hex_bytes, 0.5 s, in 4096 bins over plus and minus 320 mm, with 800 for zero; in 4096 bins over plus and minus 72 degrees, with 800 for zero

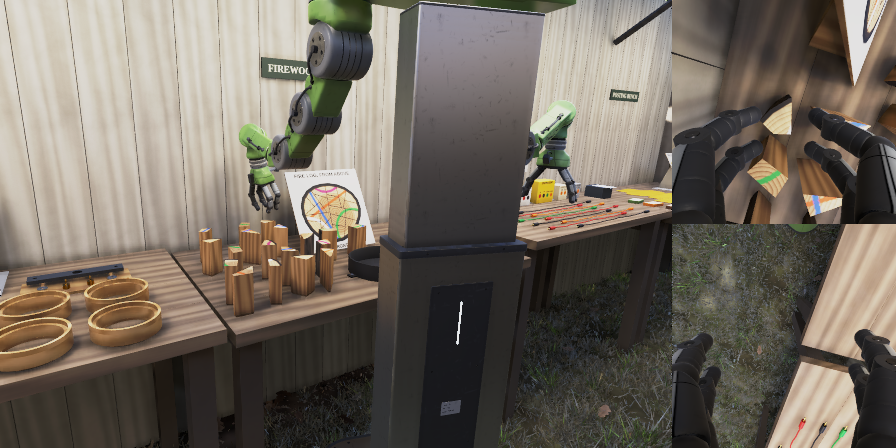R 698 232 1355, 0 100 0, -77 0 64, 126, tips 18 -74 147, 18 74 147, -18 74 147, -18 -74 147. L -243 318 1489, 14 98 16, 74 0 -67, 43, tips 18 30 147, 18 -29 147, -18 -29 147, -18 29 147. Base. Camera 484, 1 25 97, 100 -2 0

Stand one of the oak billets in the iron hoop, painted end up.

8008008008008008000008008008008008008008008008008008008007C77E28FB800800800DA08007D07F78008407F18008417F18007BF7F1800800800
